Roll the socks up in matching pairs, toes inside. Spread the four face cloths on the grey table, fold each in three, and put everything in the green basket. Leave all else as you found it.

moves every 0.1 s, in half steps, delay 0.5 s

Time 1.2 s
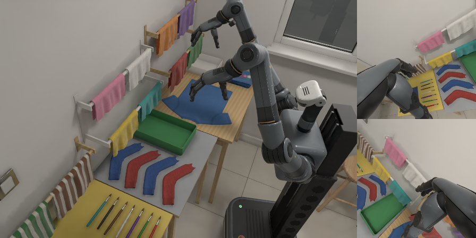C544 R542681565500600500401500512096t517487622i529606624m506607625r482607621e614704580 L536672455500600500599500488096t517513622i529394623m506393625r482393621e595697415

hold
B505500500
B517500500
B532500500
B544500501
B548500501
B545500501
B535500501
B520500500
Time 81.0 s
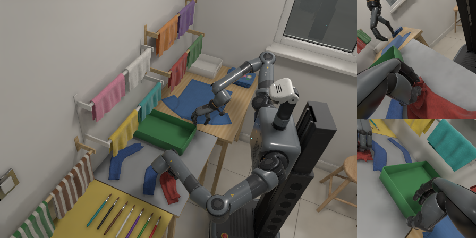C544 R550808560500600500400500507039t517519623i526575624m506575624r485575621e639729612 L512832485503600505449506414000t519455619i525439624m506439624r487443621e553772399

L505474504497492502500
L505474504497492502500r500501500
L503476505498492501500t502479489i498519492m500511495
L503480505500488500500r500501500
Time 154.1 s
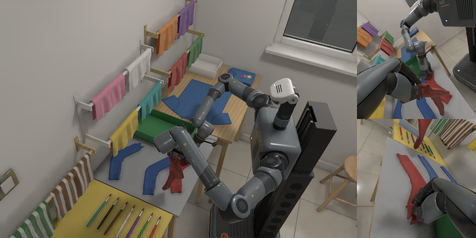C544 R534837512500600500415500447000t517544620i524557624m506556623r487553621e587765606 L509761456500600500468500405000t519453620i525439626m506444624r487449621e563747386

R501472497500502500500m500492496
R499468498500508500500i498481492
R500464500501516497500m500491496
R502458499502520496500
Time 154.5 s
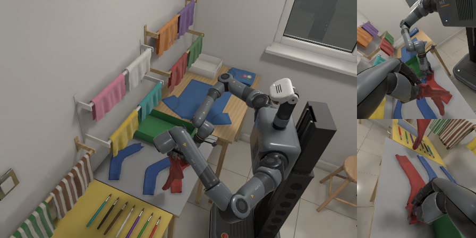C544 R534834512500600500414500449000t517544621i524557624m506556624r487552621e586764605 L509762456500600500468500405000t519453620i525439626m506444624r487449621e563747386

R503452501502522496500r500499500
R503448501501522497500t504525487
R504444502500522496500
R505442504501522495500
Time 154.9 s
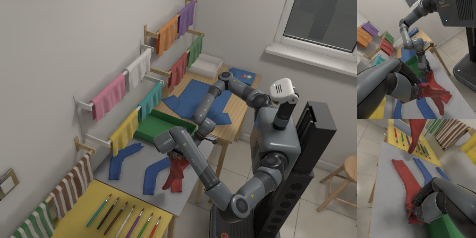C544 R534826512501600500410501456000t517544621i524557625m506556624r487551621e585761605 L509761456500600500468500405000t519453620i525439626m506445624r487449621e563747386

R505440504502522496500
R505438504502520496500
R505438504502520496500
R503440505502522496500
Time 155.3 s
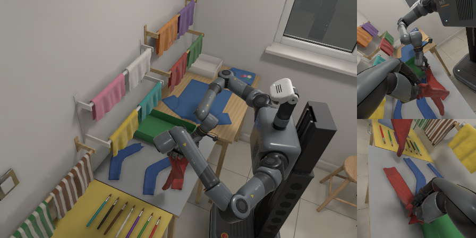C544 R535814512504600500404504472000t516544621i524557625m506556624r487551621e584756604 L509762456500600500468500405000t519453620i525439626m506445624r487449621e563747386

R504442507501522495500
R503444510500524496500
R505448513501528497500
R505448516500530496500
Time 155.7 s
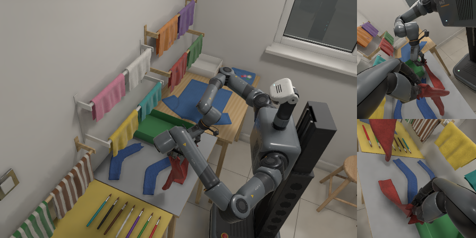C544 R536801513507600501401507488000t516544621i524556625m506556624r487551621e582750603 L509762456500600500468500405000t519453620i525439626m506445624r487449621e563747386

R505450520500530496500
R506450527500530496500
R508450530500530496500
R507452533500528496500
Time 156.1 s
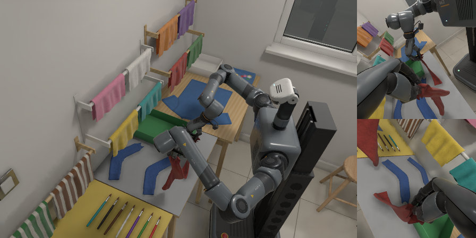C544 R537790515509600499401509506000t516544621i524556625m506556624r487551621e581745601 L509762456500600500468500405000t519453620i525439626m506445624r487449621e563747386

R509452536501528497500
R510452541501530497500e526464508
R511452542498530497500e536456509
R511452542498530497500e537458508
